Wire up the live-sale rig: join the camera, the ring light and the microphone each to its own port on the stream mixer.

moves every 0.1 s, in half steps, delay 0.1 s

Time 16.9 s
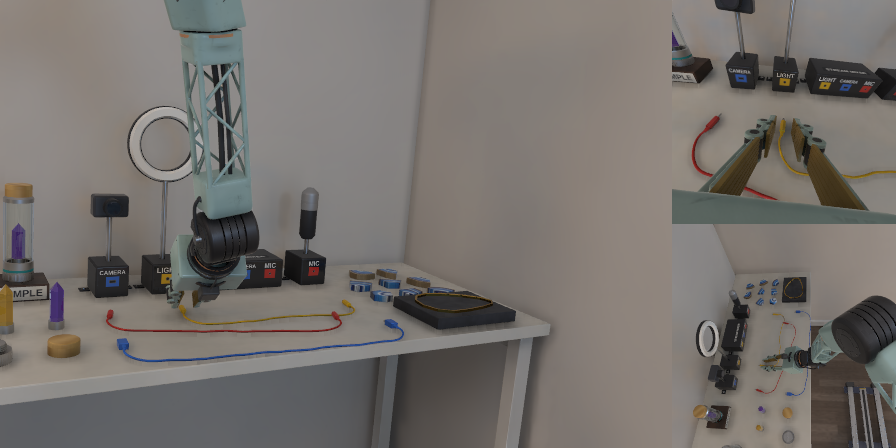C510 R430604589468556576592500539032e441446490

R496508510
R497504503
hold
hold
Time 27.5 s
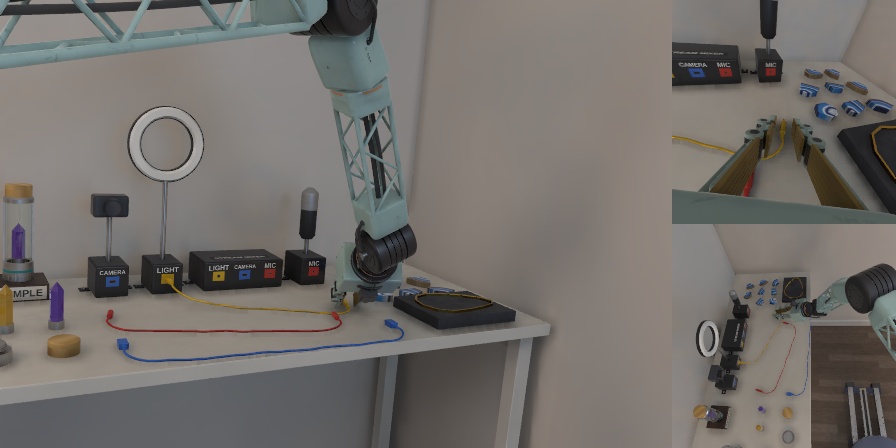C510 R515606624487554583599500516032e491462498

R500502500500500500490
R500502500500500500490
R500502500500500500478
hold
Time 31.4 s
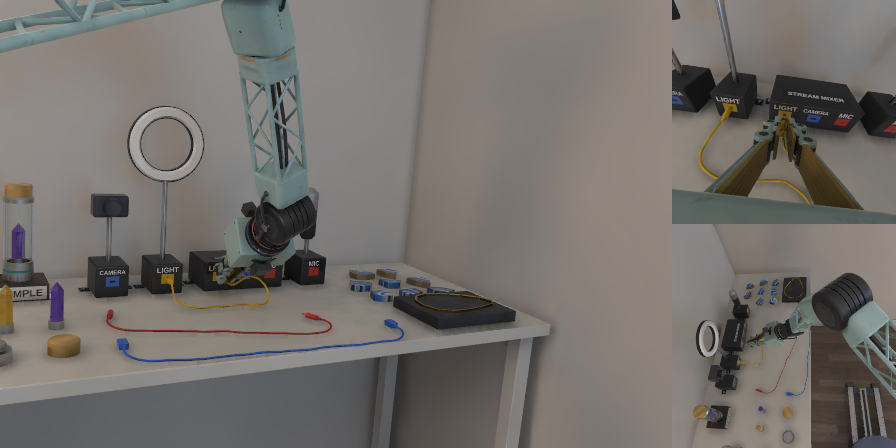C510 R445599628460554574588500548011e459451510

R491500513
R492500512
R494500513
R493500518
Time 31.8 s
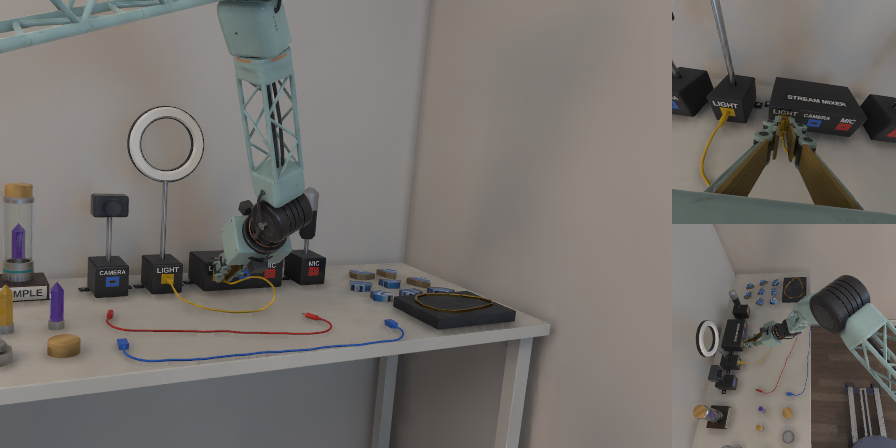C510 R443599631460555573588500548010e457451511

R491500519
R489500522
R487500524
R491500519
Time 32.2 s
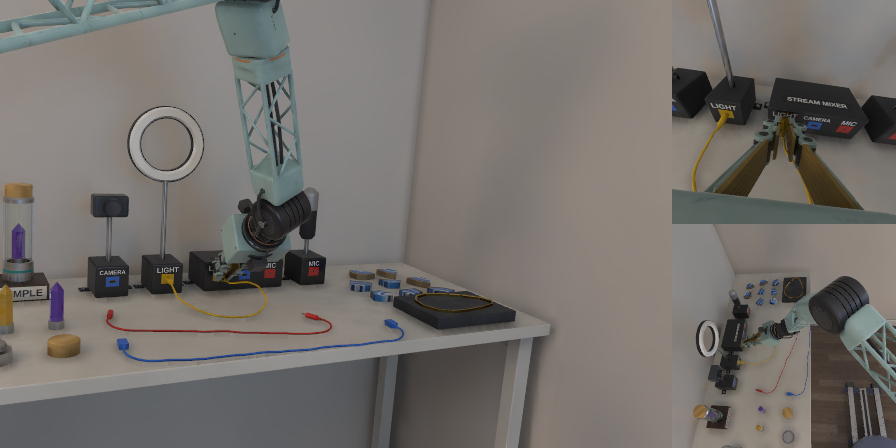C510 R443599632460556573588500548010e456451512

hold
hold
R495500512
R498500506
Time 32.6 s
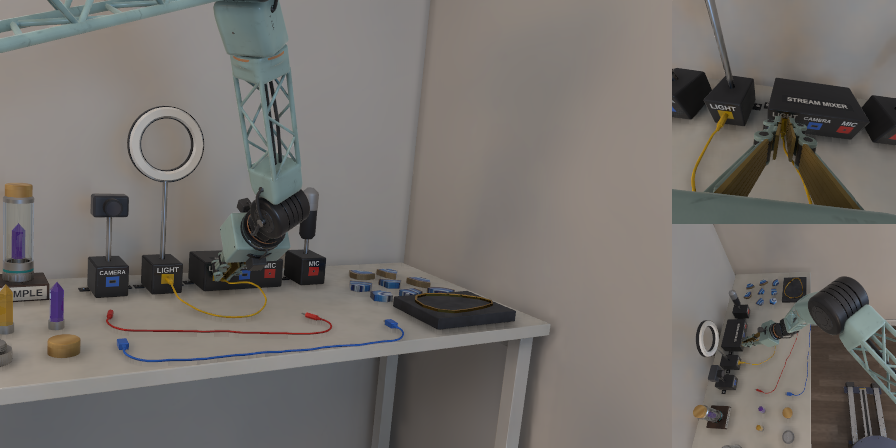C510 R443599632460556573588500548010e456451512

R500500500
R501500496
hold
hold
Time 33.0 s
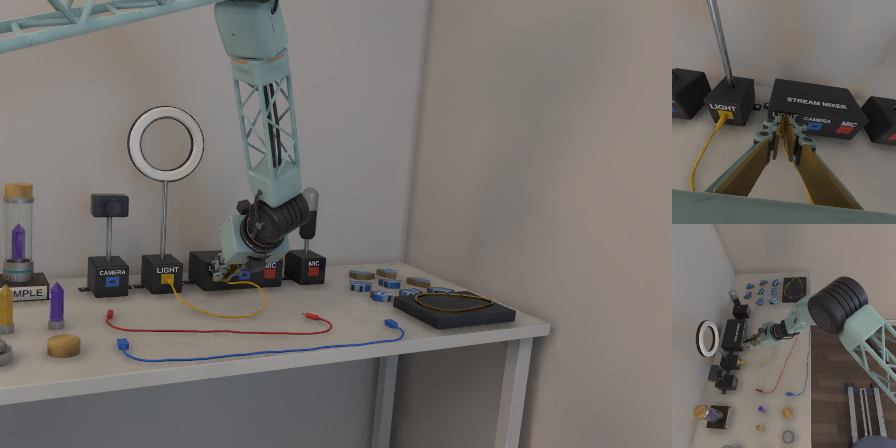C510 R443599632460554574588499547010e456452512

R500500500500500500500
hold
hold
hold
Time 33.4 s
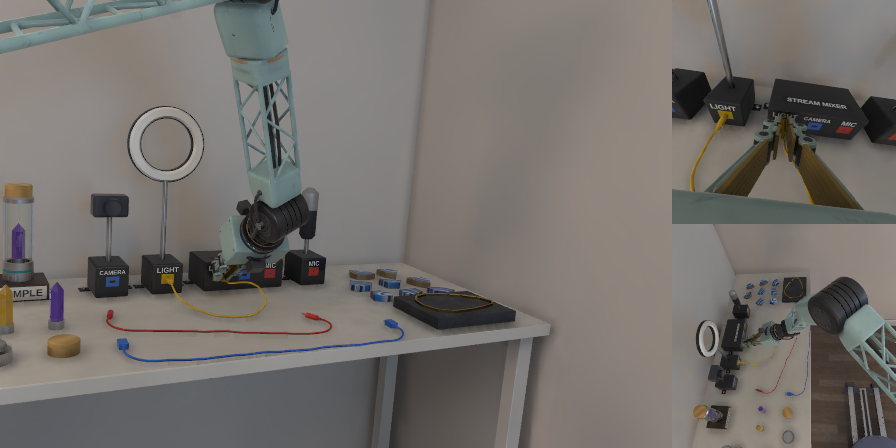C510 R443599632461554574588499547010e456452512

R501500498500500500521
R501500498500500500500
R503500497
hold
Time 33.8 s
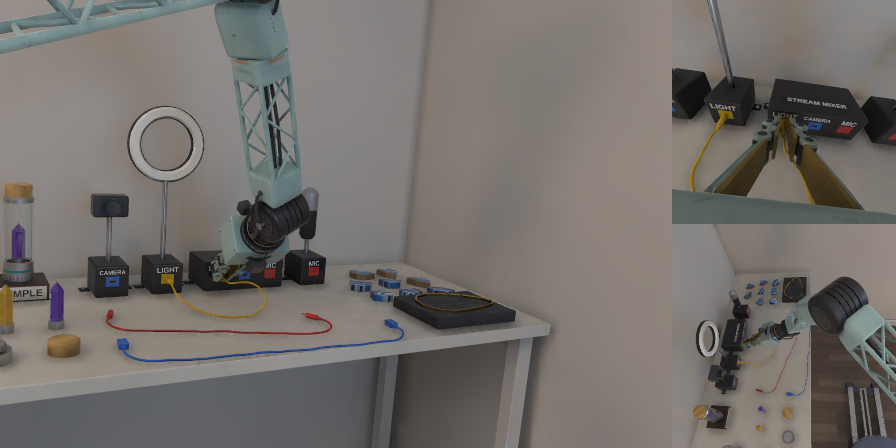C510 R443599632460554574588500548026e457452511

R500500497
R505488488
R514472478
R531456461500494500500
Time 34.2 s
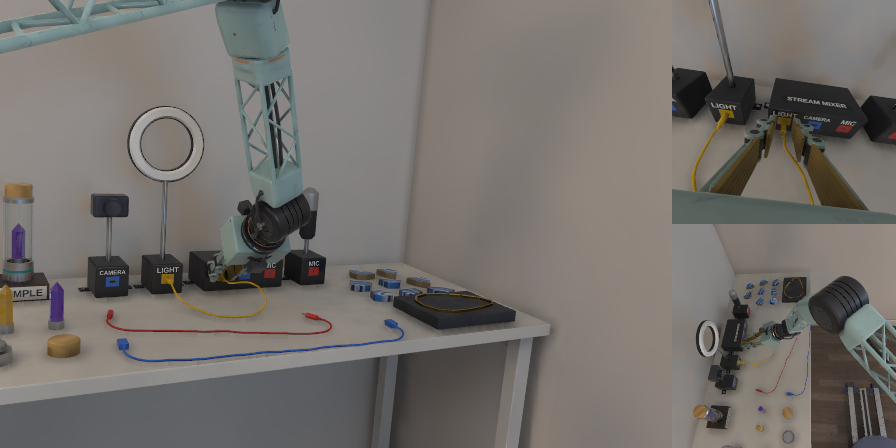C510 R444597630460554574588500547032e458449510

R546452447499488502500
R568462440497480500500
R585476439497474500500
R595494442497470500500
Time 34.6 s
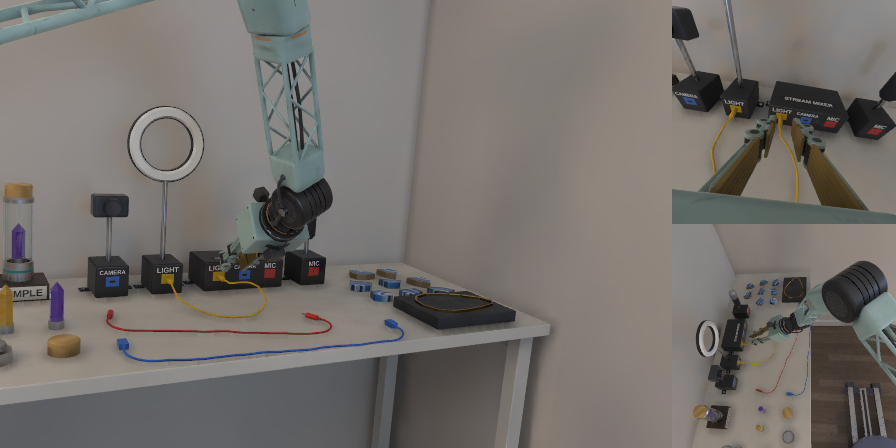C510 R455588620455555570584499555032e470442502

R598502442497468503500
R599506443499468502500
R601510445499470502500
R601510445499472502500
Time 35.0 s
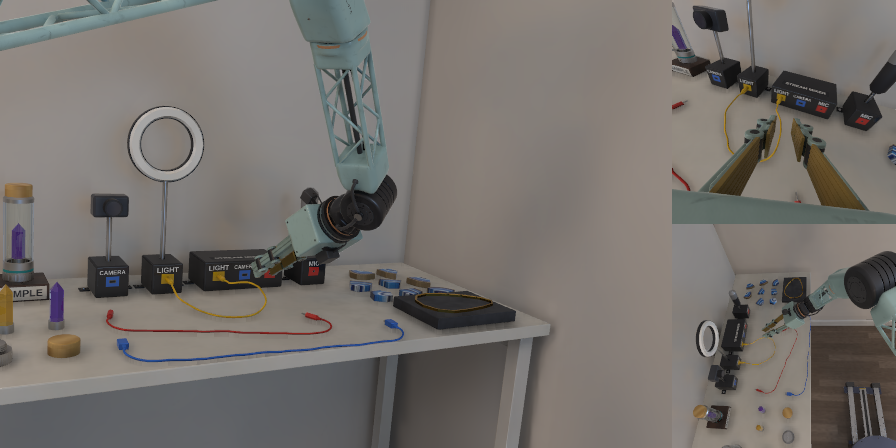C510 R475589608441556559570499571032e489450495

R601514445497476500500
R597516446500482500500
R593520451500488500500
R581524456
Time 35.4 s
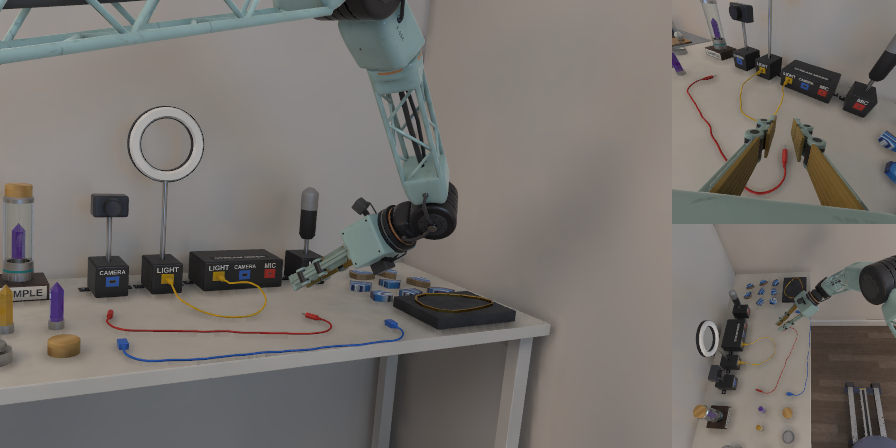C510 R495591596433556548558500581032e504461489

R568524464
R548520473
R533514483
R516506490
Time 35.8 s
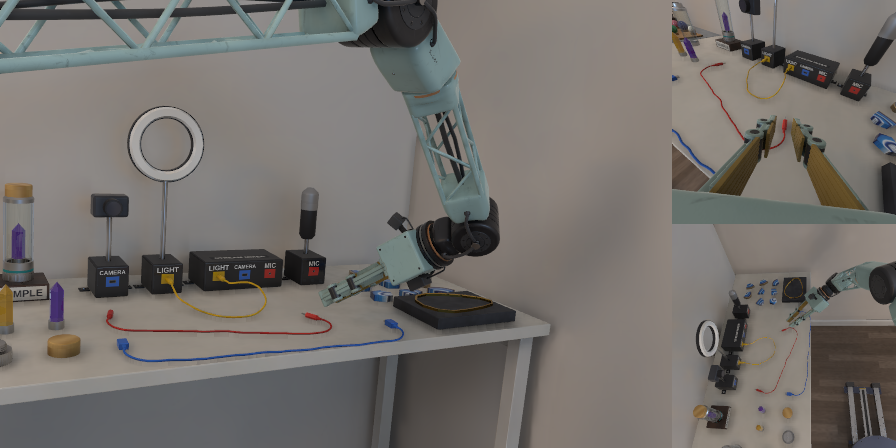C510 R508596589432556547557501582032e511467485

R508504497
hold
hold
hold
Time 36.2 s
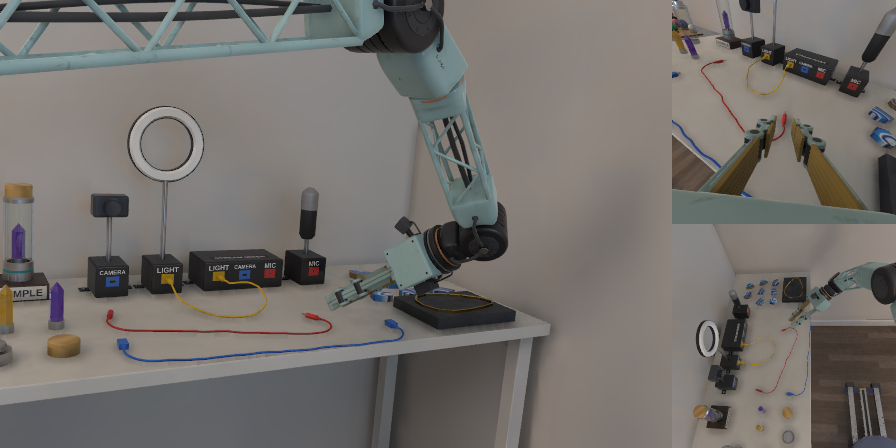C510 R510596588432556547557501582032e512467484

hold
hold
hold
R497500500
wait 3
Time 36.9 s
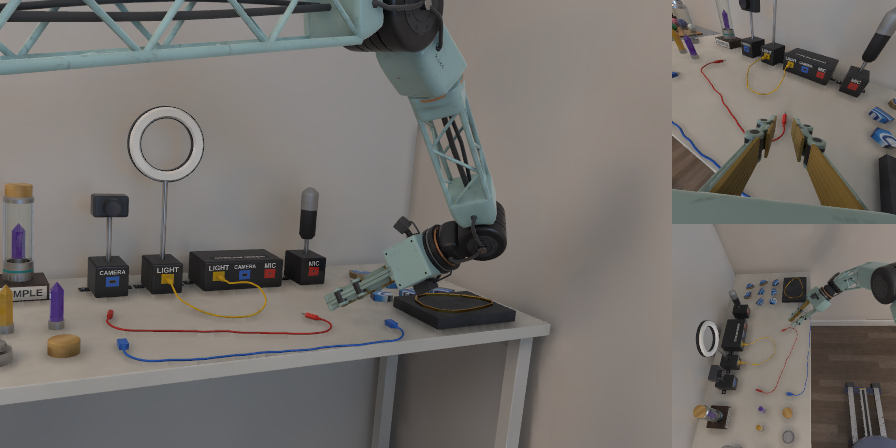C510 R510596589432556547557501582032e511467485

R489508509
R476516519
R464528527
R462530528503502500500
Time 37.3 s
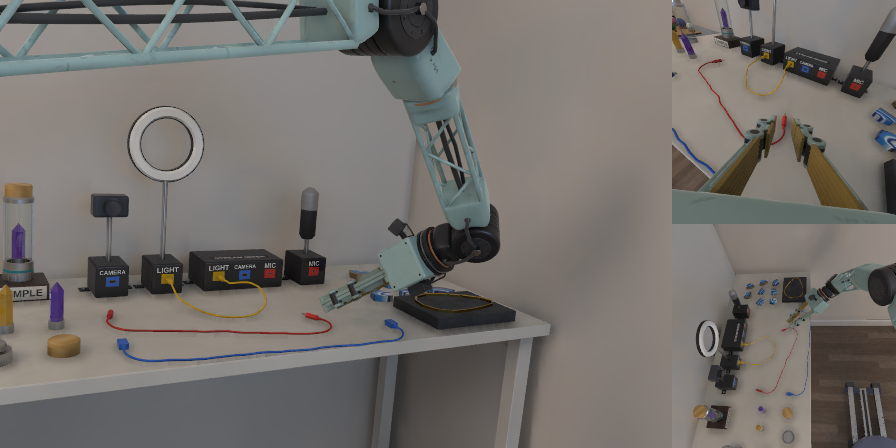C510 R505599592432556547557501582032e509470487

R466530526503502500500
R472526523
R481520516
R486516509
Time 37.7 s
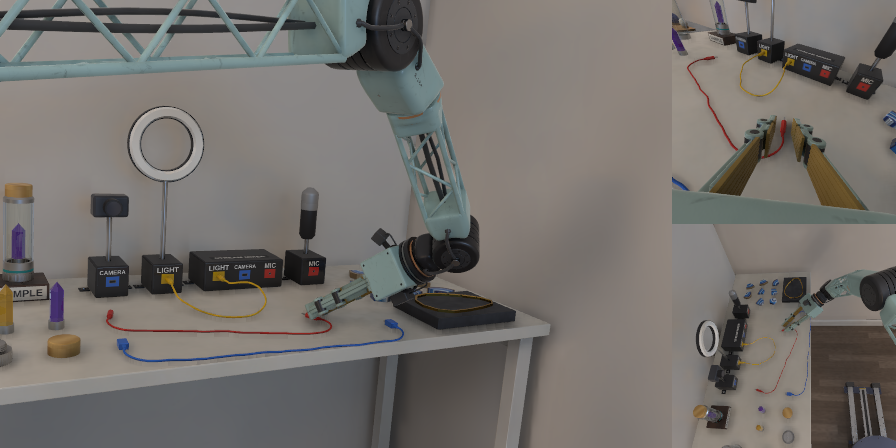C510 R499605597432556547557500582032e506474491

R493508505
hold
R497502500
hold
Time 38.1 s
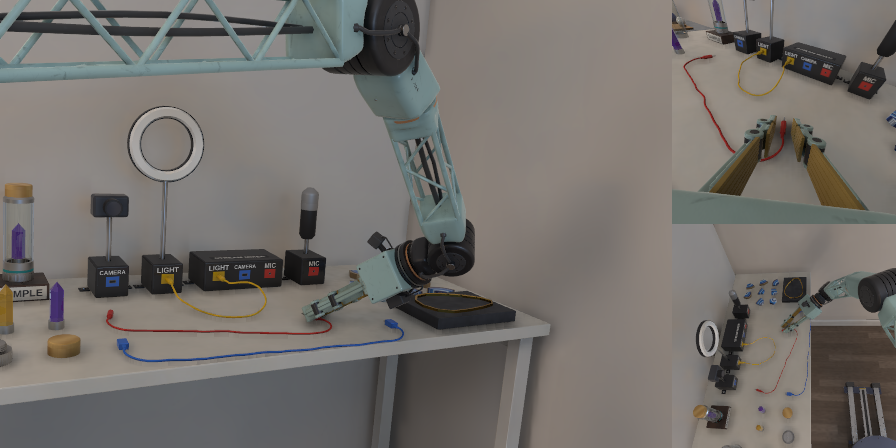C510 R499606597432556548558500582032e505475491

hold
R499502502
R499502502500500500490
R499502502500500500469
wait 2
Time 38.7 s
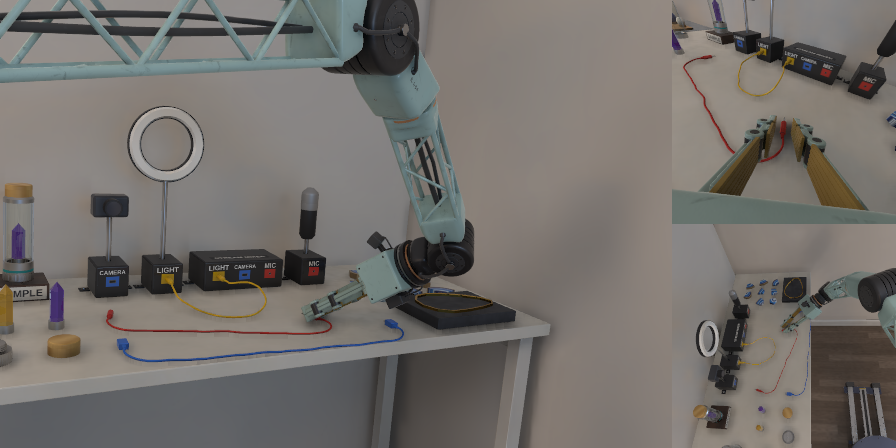C510 R498606597432556548558500582022e505475491

hold
hold
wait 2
R502486507
R504468520
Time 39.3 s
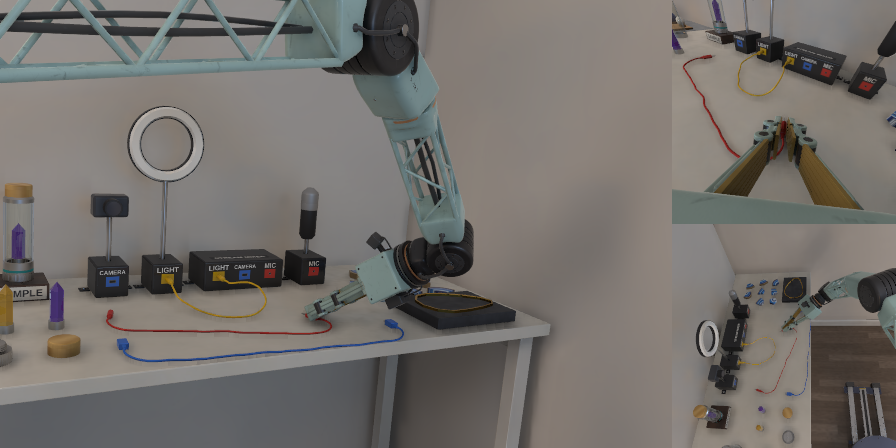C510 R498606597432556548558500582010e505474491

R506452539498506499500
R508450558498516499500
R511462576500526500500
R516476588503532500500
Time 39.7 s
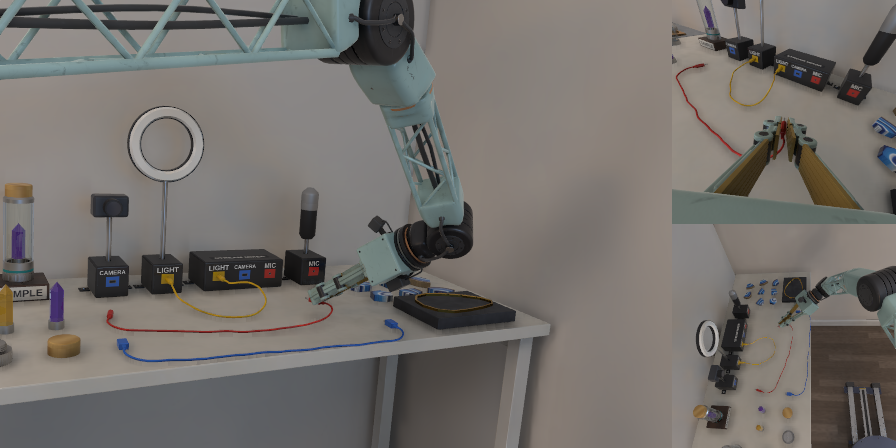C510 R500597607435556552563501578010e501470493

R517490594503536500500
R517498594503538500500
R520502596503540497500
R517504599503536497500
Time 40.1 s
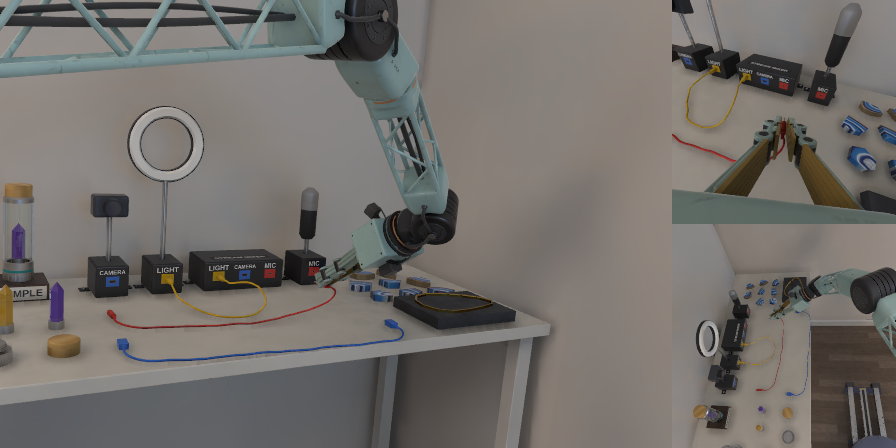C510 R503595626448556565579502562010e496471498

R510508599503526497500
R504510596503518497500
R496514584
R489514567
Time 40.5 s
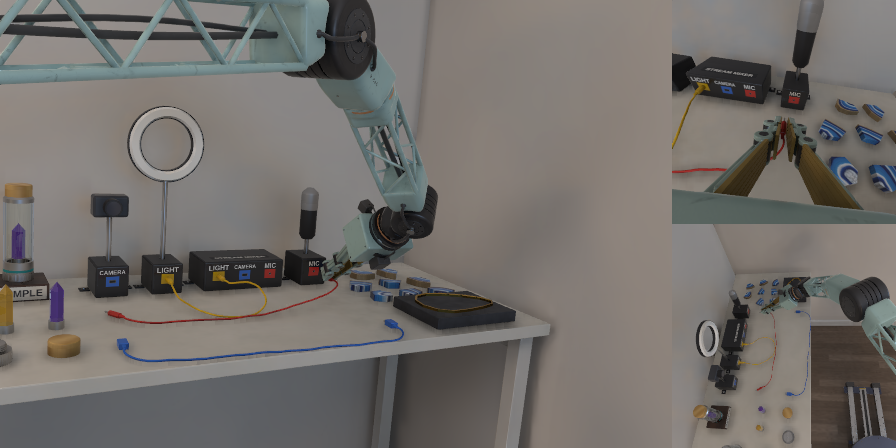C510 R504596646458557570586501550010e489482503

R486512549
R485510532
R493506515
R499504507
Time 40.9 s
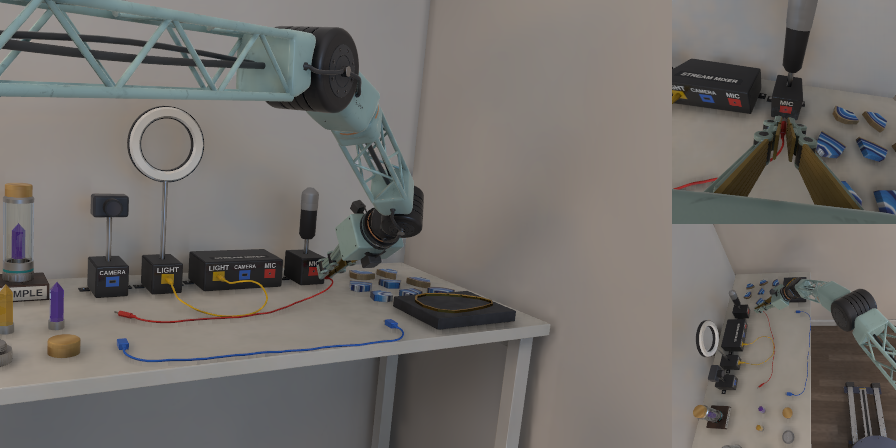C510 R501598655460556572587500549010e486489506

hold
hold
hold
R495500506
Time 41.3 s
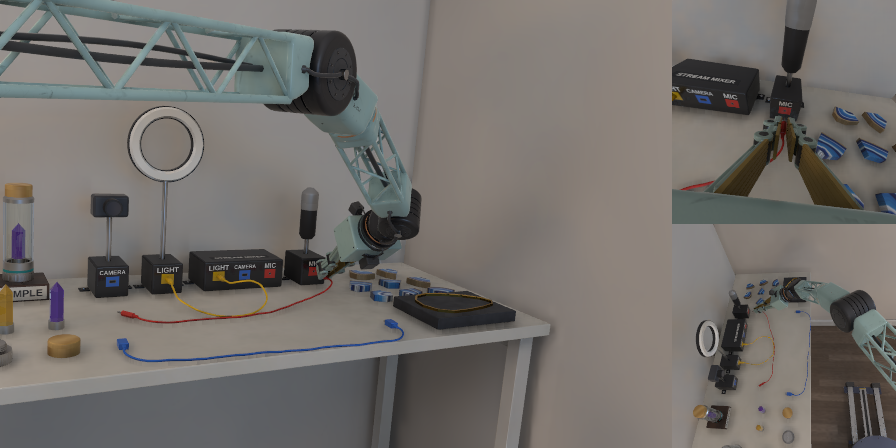C510 R502599655460556573588500548010e486490506

R490500515
R487500518
R490500518
R491500516
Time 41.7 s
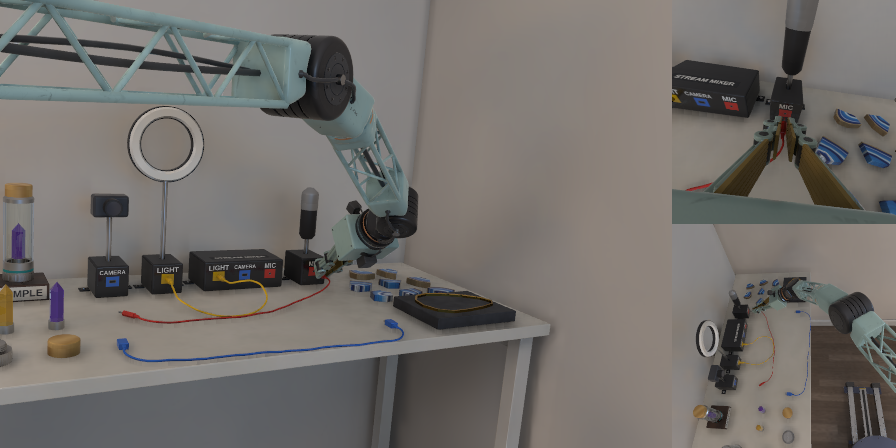C510 R500598658460556572587500549010e484492507

R491502513
R492502512
R495500512
R495500512502500501500
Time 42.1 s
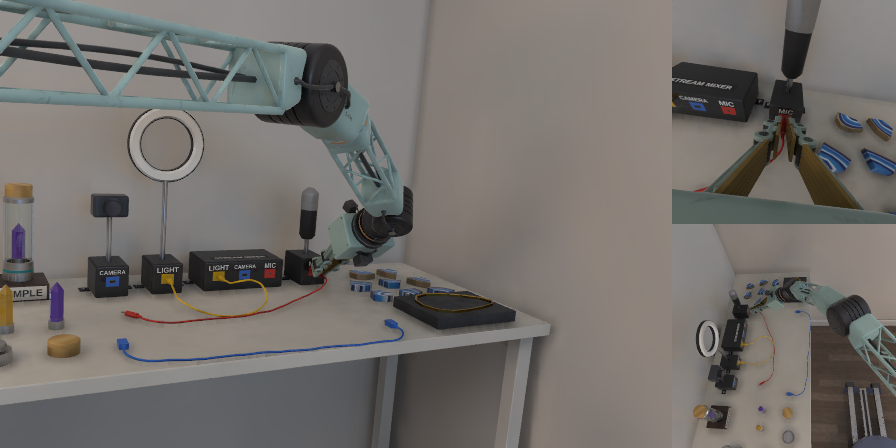C510 R498599660460556572588500548010e483495508

R493500515
R491500516
R491500516
R490500521
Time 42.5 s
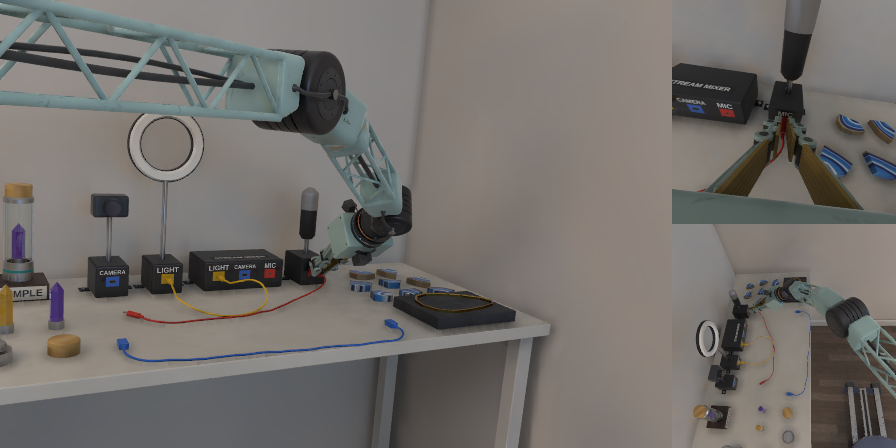C510 R498599662460556572587500549010e483497508

R489500522
hold
hold
R495500509
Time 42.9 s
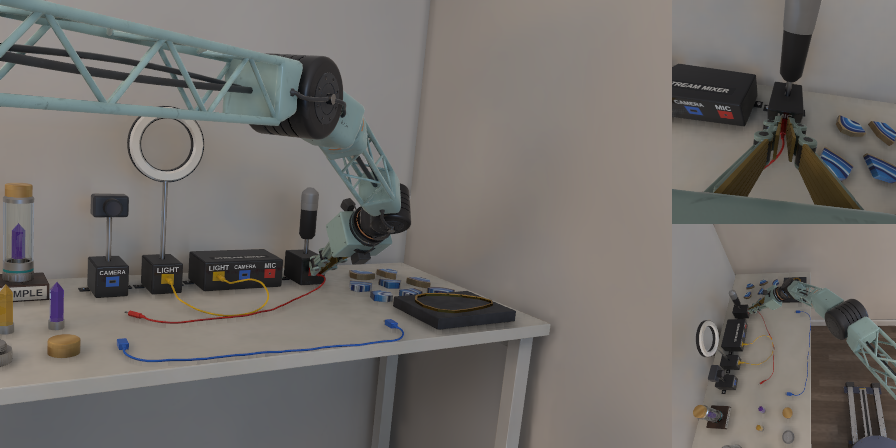C510 R497599663460557572587500548010e482498508

R497500503
R500500500
R500500497
R500500497
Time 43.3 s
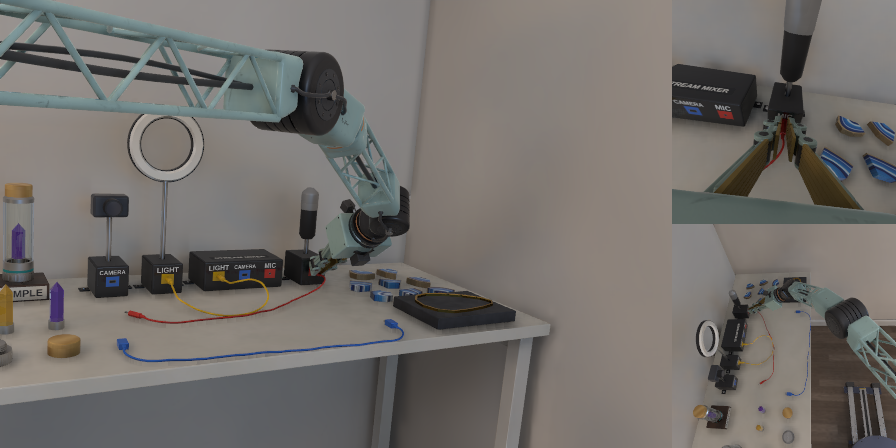C510 R497599663460556573588500548010e482497508

hold
hold
R500500497500498500521
R500500497
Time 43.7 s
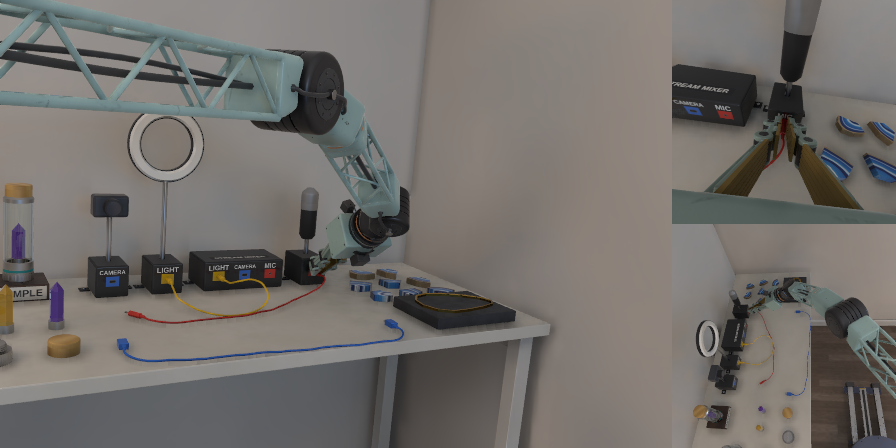C510 R497599663460555573588500548010e482497508

hold
hold
R500500500
hold
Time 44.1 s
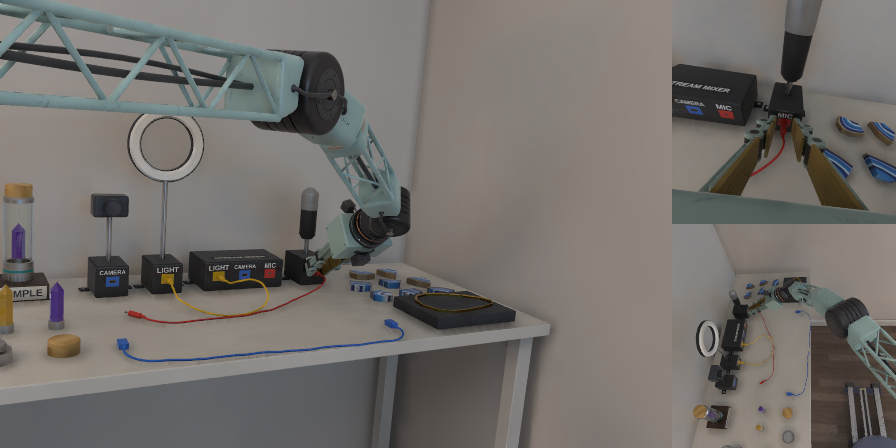C510 R497599662460555573587500549032e482497508

R502492494
R509480481
R512462462
R506450441497496500500
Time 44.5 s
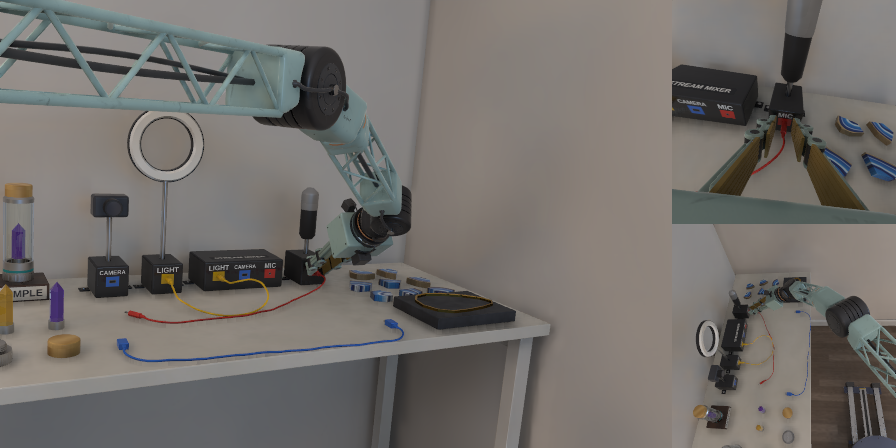C510 R498596660460555573588499548032e484489507

R485454426497490500500
R459468416497486500500
R437486417496482499500
R426496417494480500500
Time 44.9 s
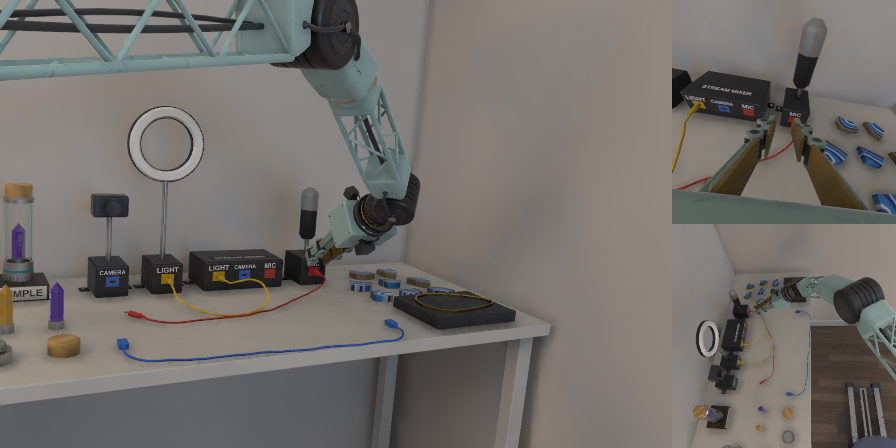C510 R494588645457555572585499552032e485466503

R421502421494476500500
R419504422494474500500
R419504422496474502500
R421504421496474502500
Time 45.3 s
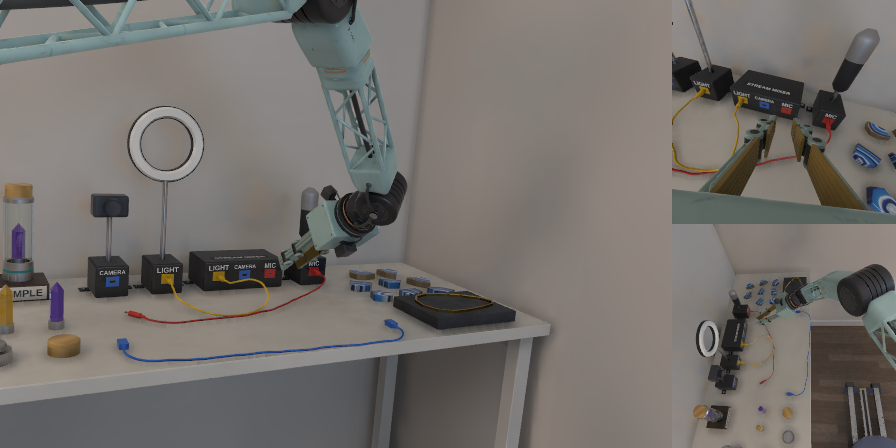C510 R478588628449556565578498563032e482454501

R421504421496472502500
R419504422494472500500
R419504422494474500500
R421504421496476502500
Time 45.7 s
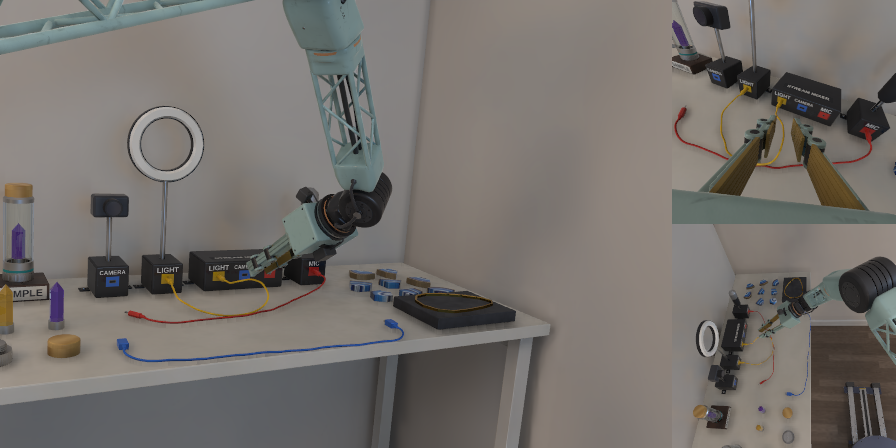C510 R462589611440557556567498574032e479446500

R422504419496476502500
R422506422496478502500
R422506422496482502500
R421510421496486502500
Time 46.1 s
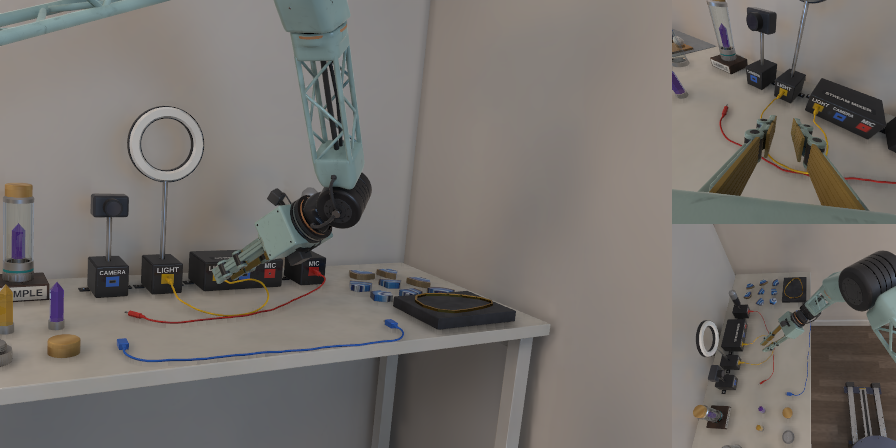C510 R447590595434558548558498582032e474440500

R424510423496490502500
R427516426
R433520434497494503500
R441520443
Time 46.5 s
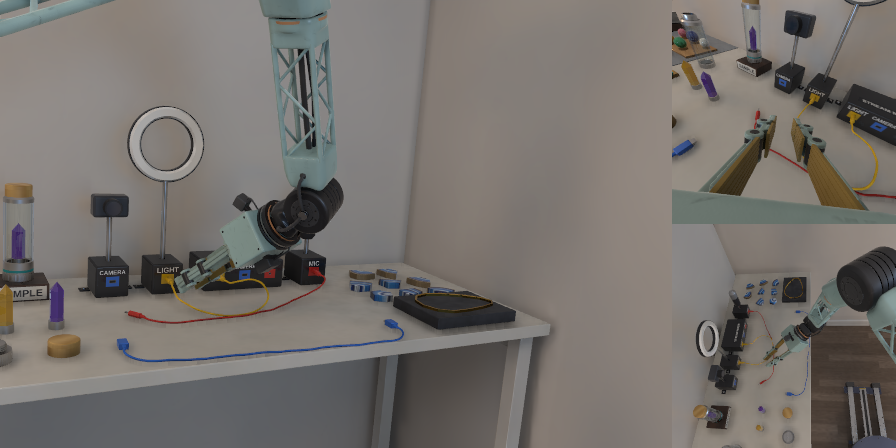C510 R432592579432558545555499584032e469434500

R456518456
R471512469
R483508483
R491504492
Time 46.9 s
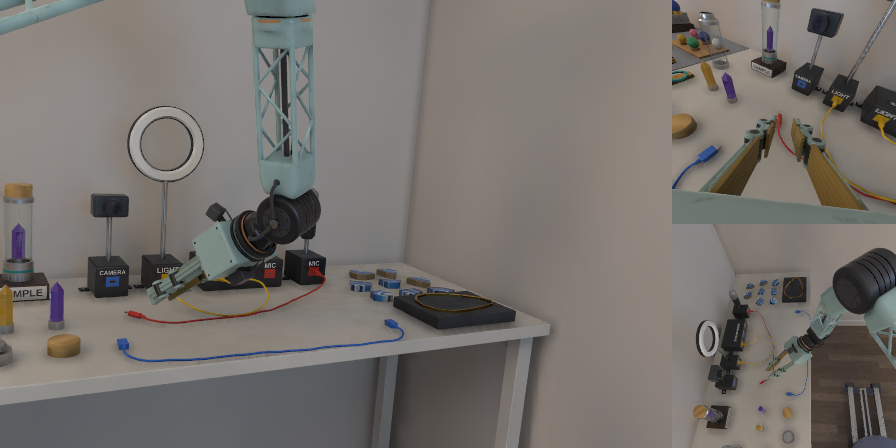C510 R423596571431557545554499584032e467435501

hold
R498500499
hold
hold
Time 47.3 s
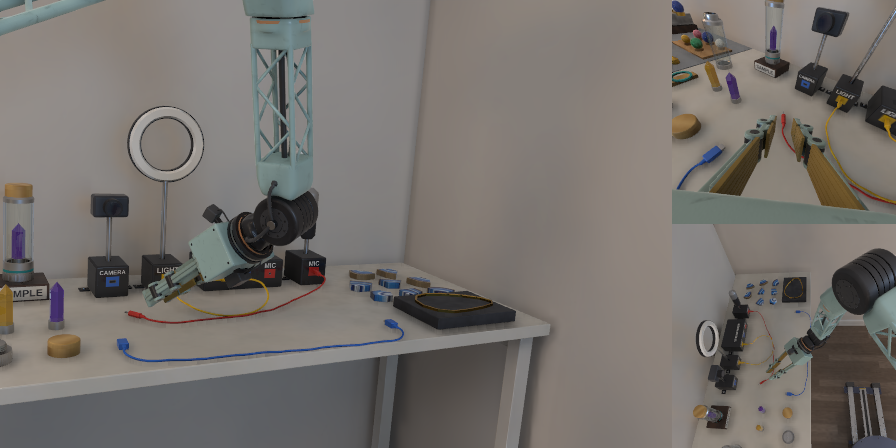C510 R423596570431557543553500585032e467435501

hold
R489508509500496500500
R477518520500492500500
R465530528498488499500
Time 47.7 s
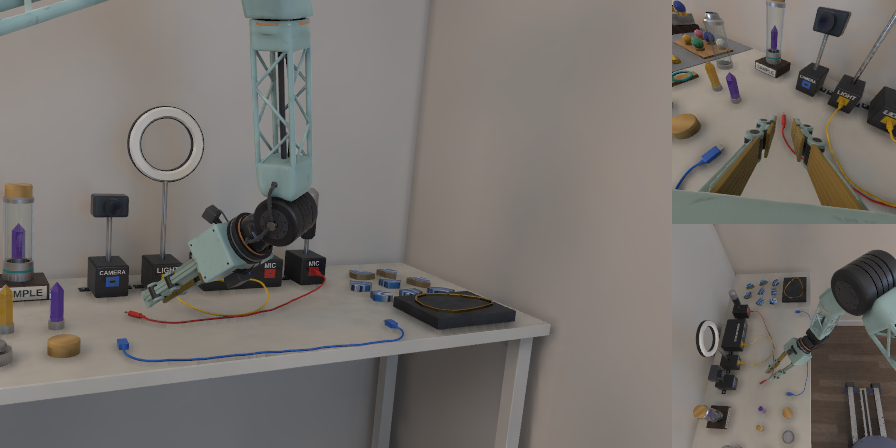C510 R420598572429557541551500586032e466437503

R462532528501486498500
R463532524
R470528519
R477522512500502500500
